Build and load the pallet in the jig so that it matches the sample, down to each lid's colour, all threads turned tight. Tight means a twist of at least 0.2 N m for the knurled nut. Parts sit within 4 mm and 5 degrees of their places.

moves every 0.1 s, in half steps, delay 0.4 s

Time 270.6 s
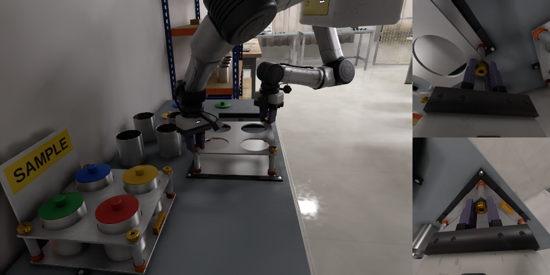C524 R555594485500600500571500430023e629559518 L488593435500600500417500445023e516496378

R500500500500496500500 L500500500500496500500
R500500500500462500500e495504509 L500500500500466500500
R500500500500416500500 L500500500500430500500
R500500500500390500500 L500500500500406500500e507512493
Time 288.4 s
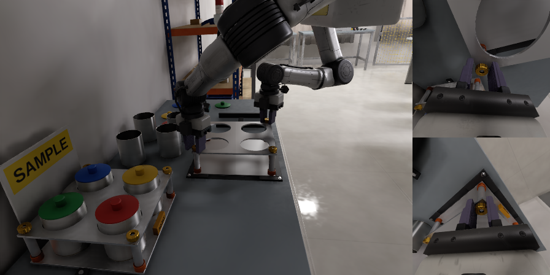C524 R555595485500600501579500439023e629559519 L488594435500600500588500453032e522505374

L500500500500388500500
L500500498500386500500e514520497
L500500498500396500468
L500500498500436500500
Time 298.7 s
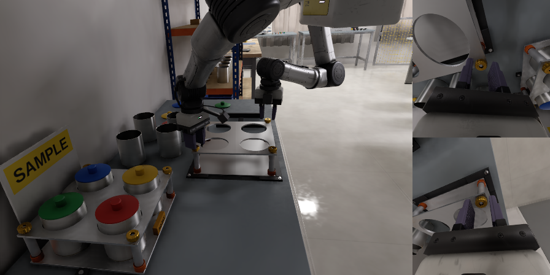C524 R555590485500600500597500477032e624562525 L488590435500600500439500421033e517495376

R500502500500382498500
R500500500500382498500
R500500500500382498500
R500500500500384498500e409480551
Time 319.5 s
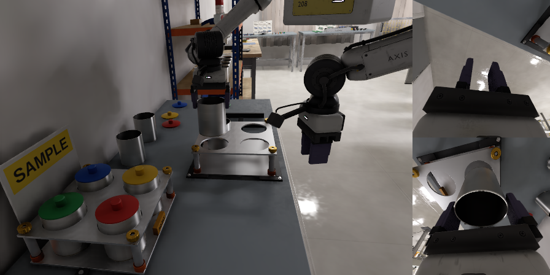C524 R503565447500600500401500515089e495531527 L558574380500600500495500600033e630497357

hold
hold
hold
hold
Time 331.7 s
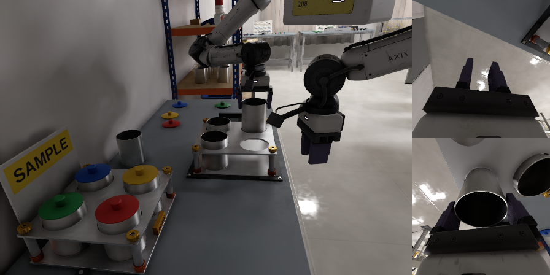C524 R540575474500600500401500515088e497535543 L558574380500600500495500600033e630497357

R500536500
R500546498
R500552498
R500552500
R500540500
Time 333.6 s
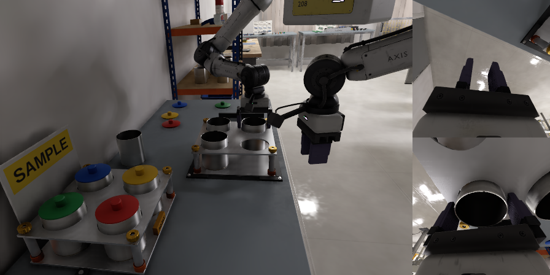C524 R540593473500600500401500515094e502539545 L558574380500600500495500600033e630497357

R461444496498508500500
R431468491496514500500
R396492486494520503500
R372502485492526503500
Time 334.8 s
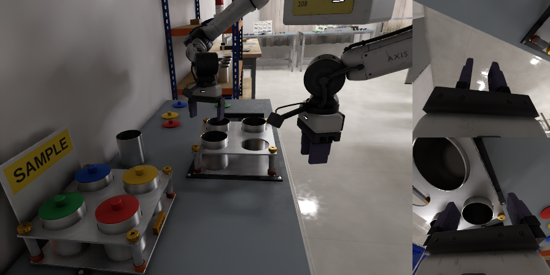C524 R494581468495599491411500546094e491526553 L558574380500600500495500600033e630497357

R358504482493528507500
R359504482493528509500
R374504485495526509500
R394502487495522507500
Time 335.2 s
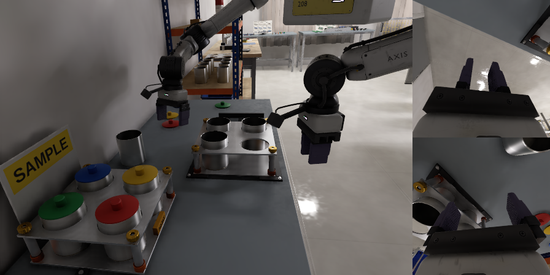C524 R464582464490599487423500563094e488522549 L558574380500600500495500600033e630497357

R427504491497514506500
R455502494498508504500
R481502496500504502500
hold
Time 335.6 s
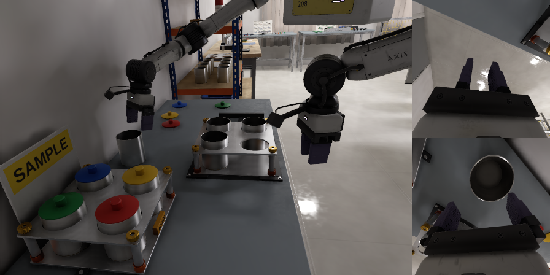C524 R436582461483598486436500577094e487520537 L558574380500600500495500600033e630497357

R500502500
hold
hold
hold
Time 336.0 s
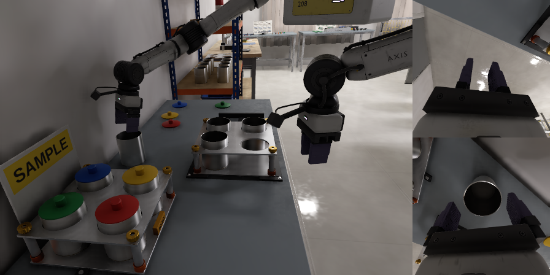C524 R428583460481597485441501580094e486518529 L558574380500600500495500600033e630497357

R500514500
R500528502
R502540502
R502544500
R500542500
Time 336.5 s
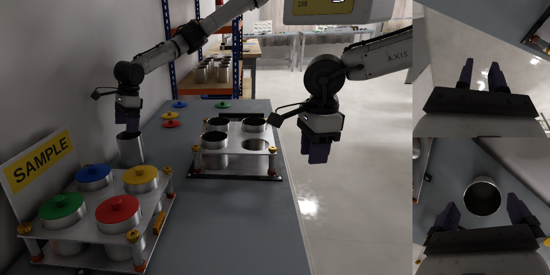C524 R428583460480597485441500580094e487519529 L558574380500600500495500600033e630497357

R500534500
R500518500
R500506500
hold
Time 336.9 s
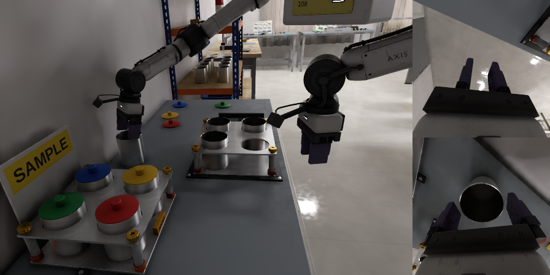C524 R428591460481597485441500580094e489522525 L558574380500600500495500600033e630497357

hold
R500500500500500502482
R500500500
R500500500500500500500
hold
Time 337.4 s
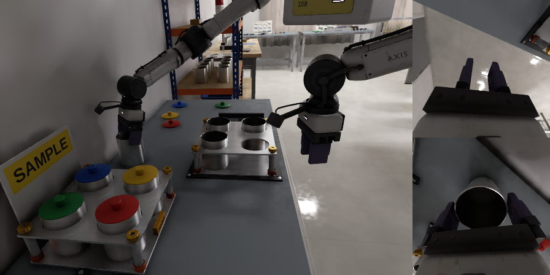C524 R428595460481597485441500580094e490522523 L558574380500600500495500600033e630497357

hold
hold
R500498500
R500486500
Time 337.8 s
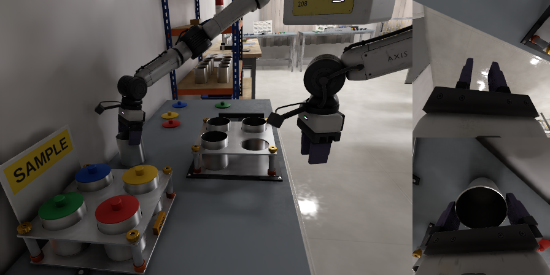C524 R428595460480597485440500580089e490522523 L558574380500600500495500600033e630497357

R500468500e486484521
R502432498
R506398497500498500500
R531378493498492500500
R561378488498486500500
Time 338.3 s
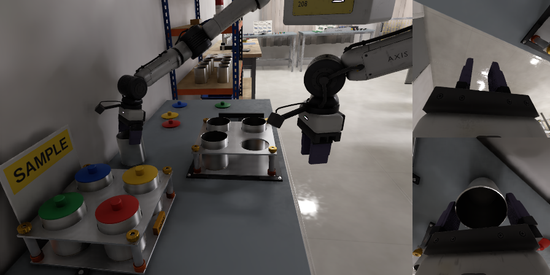C524 R429594460480597486441500580089e490522524 L558574380500600500495500600033e630497357

R597400480500480500500
R622428474500474500500
R638462472500470500500e503502526
R644482471500468500500e505510514
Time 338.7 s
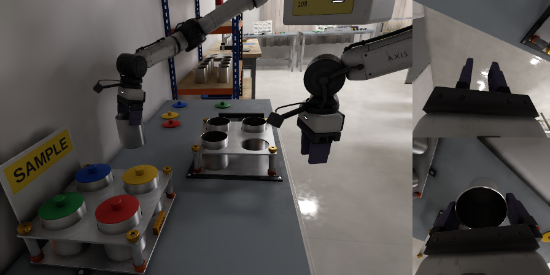C524 R433574460481597485438500578089e485517534 L557574380500600500495500600033e630497357

R646492471500468500500e508516501
R648494471500468498500e511520491
R648492471500470498500e512522479
R650494469500468500500e513524469
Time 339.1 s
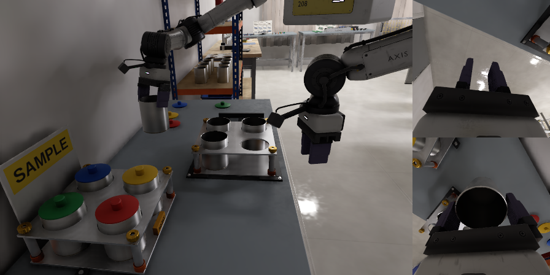C524 R458562455483597482424499566089e484515543 L558574380500600500495500600033e630497357

R648494469498468500500
R650492471498468498500
R646494471500470498500
R642496472500470500500
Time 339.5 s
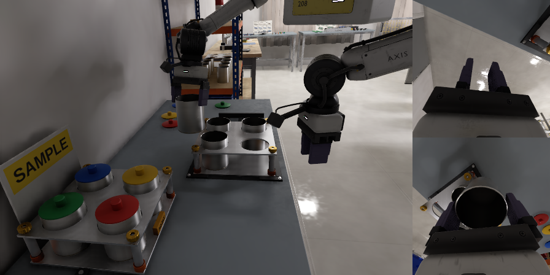C524 R489561449488597479412500548089e486519541 L558574380500600500495500600033e630497357

R618510476500474500500
R591522483500480500500
R552532493
R522530498500496500500
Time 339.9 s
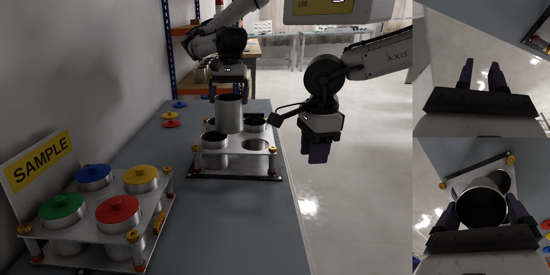C524 R519561443493597476404500527089e490525531 L558574380500600500495500600033e630497357

R502518500
hold
hold
hold
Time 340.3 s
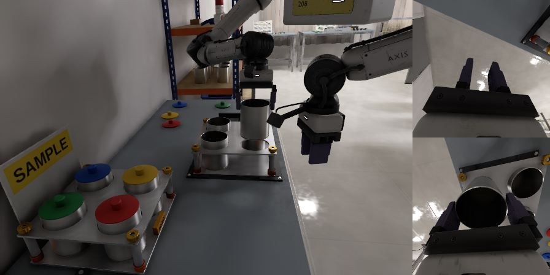C524 R536567440496597476401500515089e497532522 L558574380500600500495500600033e630497357

hold
hold
hold
R500504500
R498514500
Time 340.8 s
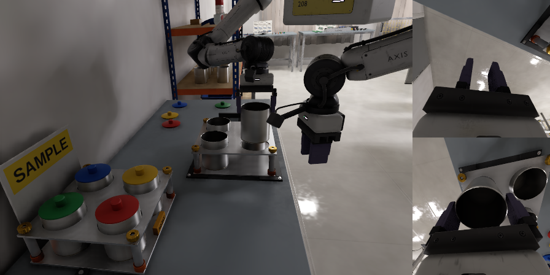C524 R535568440496597476401500515089e497532522 L558574380500600500495500600033e630497357

R500520500
R500518500
R500514500
R498510500e498498504
R498510500e498498502
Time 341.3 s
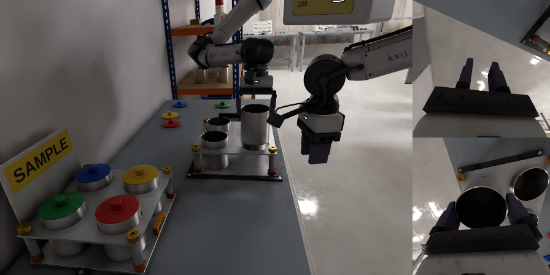C524 R535570440496597476401500515089e498532522 L558574380500600500495500600033e630497357

R498508500e498500502
R500506500500500500500
R500506500
hold
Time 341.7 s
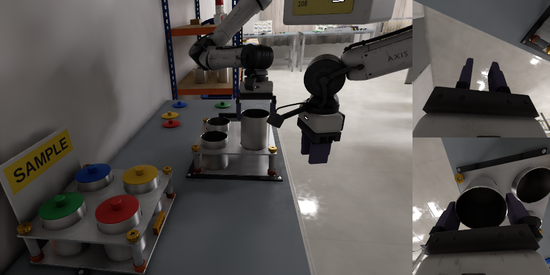C524 R535574440496597476401500515089e498533523 L558574380500600500495500600033e630497357

hold
R500492500
R500478500
R500464498
R500462498
R500474500
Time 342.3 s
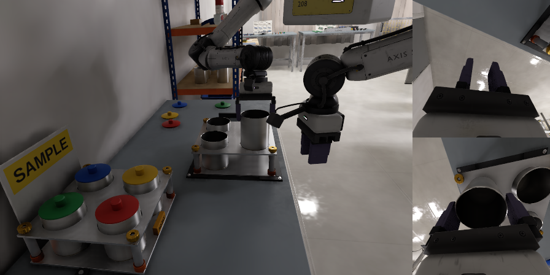C524 R535574440496597475401500515089e498533524 L558574380500600500495500600033e630497357

hold
hold
hold
hold
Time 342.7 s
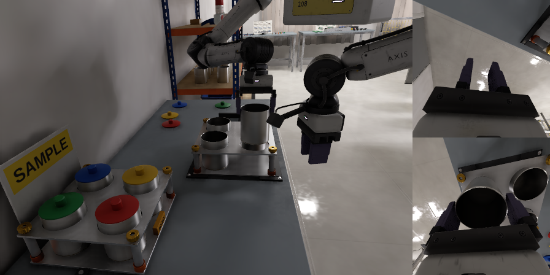C524 R535568440496597476401500515089e497532522 L558574380500600500495500600033e630497357

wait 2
R500504500
R500514500
R500520500
R498518500
R498514500
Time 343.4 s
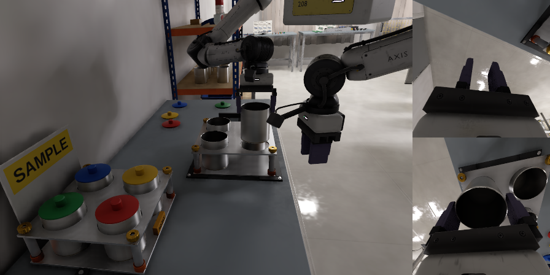C524 R535568440496597476401500515089e497532522 L558574380500600500495500600033e630497357

R498510500
R500510500
R500510500
R500506500
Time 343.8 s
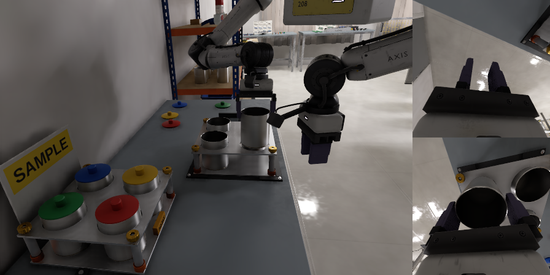C524 R535572440496597476401500515089e498533523 L558574380500600500495500600033e630497357

hold
hold
R500492498
R500478498
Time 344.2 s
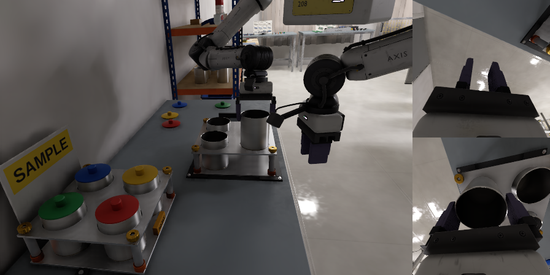C524 R535574440496597475401500515089e498534524 L558574380500600500495500600033e630497357

R500464498
R500460500
R500474500
hold
hold
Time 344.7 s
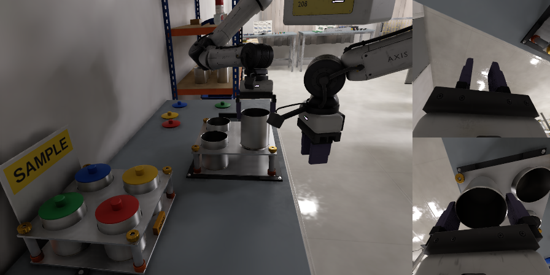C524 R535572440496597476401500515089e498533523 L558574380500600500495500600033e630497357

hold
hold
hold
hold
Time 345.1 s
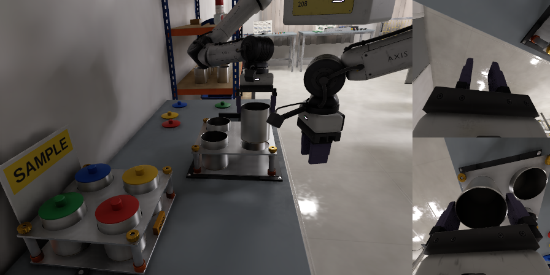C524 R535568440496597476401500515089e497532522 L558574380500600500495500600033e630497357

R498504500502500500500
R498512502504500500500
R500518502506500499500
R502518502
R500514500502500500500
R500510500
R498510500e498498500
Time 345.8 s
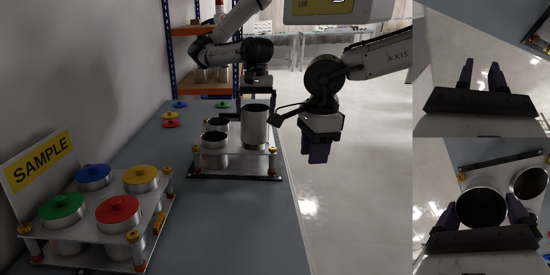C524 R535570440496597478401500515089e498533522 L558574380500600500495500600033e630497357

R500510500e498498500
hold
hold
hold
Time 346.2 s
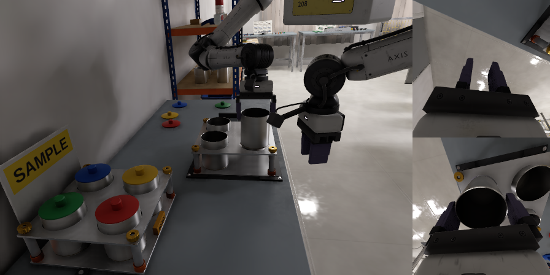C524 R535573441496598479401500515089e499533522 L558574380500600500495500600033e630497357

hold
R498482500
R498468498
R498462498496500500500
R500464496492500501500
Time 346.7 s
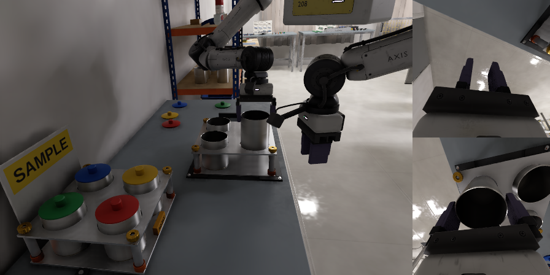C524 R536575441496598479401500515089e498533522 L558574380500600500495500600033e630497357

R500476498
hold
hold
hold
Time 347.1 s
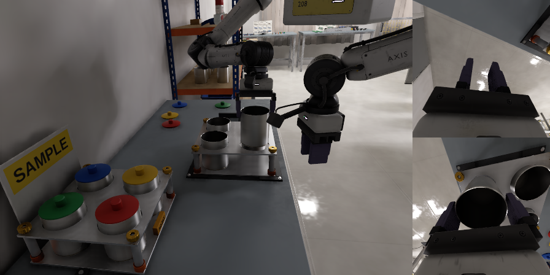C524 R535570440496597477401500515089e497532522 L558574380500600500495500600033e630497357

hold
hold
R500496500
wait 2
R500504500502500500500
